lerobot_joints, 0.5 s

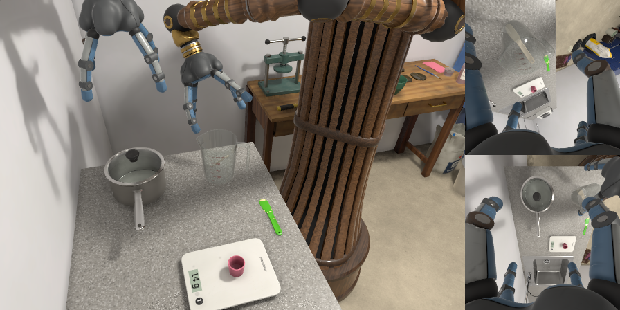R joints 57 108 -80 91 -72 99 127, 699 -363 427, 0 0 -100, 0 100 0, 195, tips 0 -110 179, 109 0 179, 0 109 179, -109 0 179. L joints -27 106 -114 78 107 -105 83, 484 -240 242, 15 54 -83, -96 26 0, 163, tips 0 91 185, 146 0 158, 0 -92 185, -146 0 157. Torso joints 419. Camera 1223 228 783, -68 -39 -62, -50 87 0
{"right_j1.pos": 56.6, "right_j2.pos": 108.3, "right_j3.pos": -79.9, "right_j4.pos": 90.7, "right_j5.pos": -71.6, "right_j6.pos": 99.4, "right_j7.pos": 127.2, "right_grip.pos": 100, "right_thumb_x.pos": 0.0, "right_thumb_y.pos": -109.6, "right_thumb_z.pos": 178.9, "right_index_x.pos": 109.4, "right_index_y.pos": 0.0, "right_index_z.pos": 179.0, "right_middle_x.pos": 0.0, "right_middle_y.pos": 109.4, "right_middle_z.pos": 179.0, "right_ring_x.pos": -109.4, "right_ring_y.pos": 0.0, "right_ring_z.pos": 179.0, "left_j1.pos": -27.0, "left_j2.pos": 106.2, "left_j3.pos": -113.6, "left_j4.pos": 77.6, "left_j5.pos": 107.2, "left_j6.pos": -105.3, "left_j7.pos": 82.5, "left_grip.pos": 83, "left_thumb_x.pos": 0.0, "left_thumb_y.pos": 90.7, "left_thumb_z.pos": 184.9, "left_index_x.pos": 145.8, "left_index_y.pos": 0.0, "left_index_z.pos": 157.7, "left_middle_x.pos": -0.2, "left_middle_y.pos": -91.5, "left_middle_z.pos": 184.5, "left_ring_x.pos": -146.4, "left_ring_y.pos": 0.0, "left_ring_z.pos": 157.0, "t1.pos": 418.6}

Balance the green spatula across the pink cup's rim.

{"right_j1.pos": 56.6, "right_j2.pos": 108.2, "right_j3.pos": -79.9, "right_j4.pos": 90.7, "right_j5.pos": -71.6, "right_j6.pos": 99.4, "right_j7.pos": 127.2, "right_grip.pos": 100, "right_thumb_x.pos": 0.0, "right_thumb_y.pos": -109.6, "right_thumb_z.pos": 178.9, "right_index_x.pos": 109.4, "right_index_y.pos": 0.0, "right_index_z.pos": 179.0, "right_middle_x.pos": 0.0, "right_middle_y.pos": 109.4, "right_middle_z.pos": 179.0, "right_ring_x.pos": -109.4, "right_ring_y.pos": 0.0, "right_ring_z.pos": 179.0, "left_j1.pos": -27.0, "left_j2.pos": 106.2, "left_j3.pos": -113.7, "left_j4.pos": 77.6, "left_j5.pos": 107.2, "left_j6.pos": -105.3, "left_j7.pos": 82.5, "left_grip.pos": 100, "left_thumb_x.pos": 0.0, "left_thumb_y.pos": 109.3, "left_thumb_z.pos": 178.9, "left_index_x.pos": 145.6, "left_index_y.pos": 0.0, "left_index_z.pos": 157.9, "left_middle_x.pos": -0.2, "left_middle_y.pos": -109.9, "left_middle_z.pos": 178.9, "left_ring_x.pos": -146.5, "left_ring_y.pos": 0.0, "left_ring_z.pos": 156.9, "t1.pos": 418.6}
